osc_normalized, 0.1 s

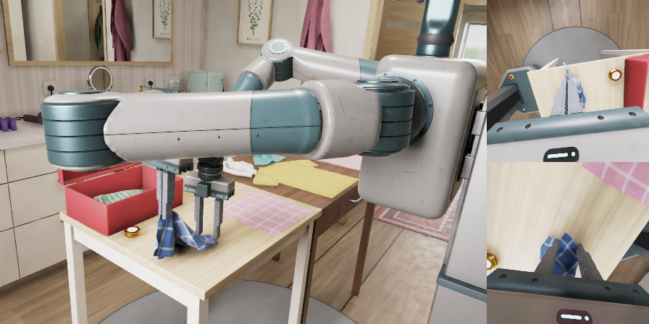R 508 126 24, 0 -1 -100, -97 -26 0, 43. L 509 284 137, 1 1 -100, 100 -1 1, 2. Base. Camera -111 859 534, 55 -78 -30, -80 -59 7

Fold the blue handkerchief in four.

[-0.002, 0.011, -0.015, 0.000, 0.000, 0.000, 0.33, 0.000, 0.000, 0.000, 0.000, 0.000, 0.000, 0.93, 0.000, 0.000, 0.000]
